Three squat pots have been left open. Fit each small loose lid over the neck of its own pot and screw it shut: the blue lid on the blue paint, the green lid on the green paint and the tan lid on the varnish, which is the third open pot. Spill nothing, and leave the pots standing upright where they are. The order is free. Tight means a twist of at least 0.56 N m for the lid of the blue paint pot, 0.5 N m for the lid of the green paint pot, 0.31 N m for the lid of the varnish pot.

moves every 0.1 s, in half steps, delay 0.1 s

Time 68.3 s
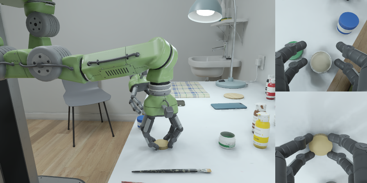C515 R513569382500600500402500483025t519479645i518520645m482519644r482480645e436509394 L507562441528572436409500460053t519534647i518466647m482465647r482535646e414526496

R486426531500476497500 L488420547492496496500e491490514
R478450560501452494500 L493440566483492491500e477510523
R472480585500432493500 L496470581475490487500
R467500596498422491500 L500492588469488486500
R469500597499420488500 L502496589468488484500
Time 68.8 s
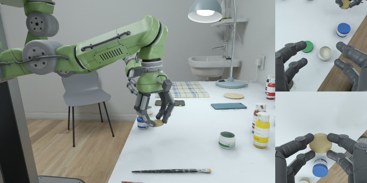C515 R509555393504600501412504453022t519480644i518519645m482518645r482480645e430506399 L505547454535562430411501455053t519534647i518466647m482465647r482535646e408526501

R467504596499420488500 L503500586469486483500
R466502594496422488500 L503500583471486482500
R466502594493422488500 L500502583473486481500
R467502596492422486500 L501500580473488481500
R467502596490422487500 L501500564478490484500
